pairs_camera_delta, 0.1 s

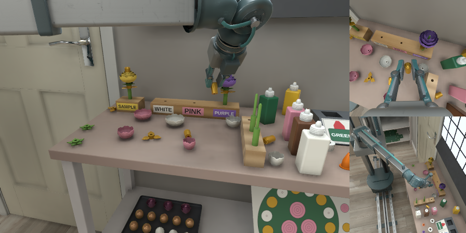R 105 -94 588, -7 42 90, 99 -6 11, 17. Base. Camera 1077, -1 -92 -38

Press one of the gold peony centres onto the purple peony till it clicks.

position x=+31 y=-49 z=+34 rotation rx=+20.3 ry=+3.2 rz=+3.3 grip=-9 | base forward=+0 left=+0 turn_left=+0.0
